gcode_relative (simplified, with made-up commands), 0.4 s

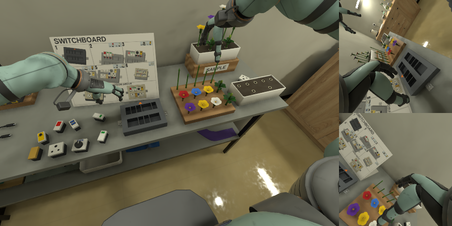R 483 -284 325, 0 1 -100, 100 0 0, 81, tips 13 -10 103, 18 89 104, 3 90 105. L 527 55 156, 24 2 -97, -4 100 1, 57, tips 12 -5 104, 18 -74 105, 3 -74 105. Base. Camera 132 -37 553, 56 -20 -80, -30 -95 3

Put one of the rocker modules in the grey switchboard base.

T1 G91 G1 X3.5 Y7.6 Z0.5 A-0.3 B0.2 C0.0 S80.6
T2 G91 G1 X3.1 Y6.3 Z-1.9 A-0.3 B0.2 C0.0 S57.2
M100 (base) 31.3 49.9 -0.9
